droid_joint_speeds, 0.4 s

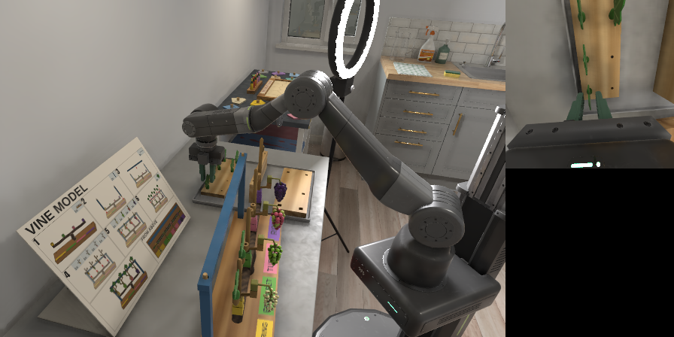R joints 45 61 45 0 74 79, 499 -533 63, 0 0 -100, -82 57 0, 22. Torso joints 408. Base. Camera 742 434 692, -34 -79 -51, -93 37 4

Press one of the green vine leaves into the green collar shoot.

[0.00, 0.00, 0.00, 0.00, 0.00, 0.00, 1.00, 0.000, 0.000, 0.000, 0.000]
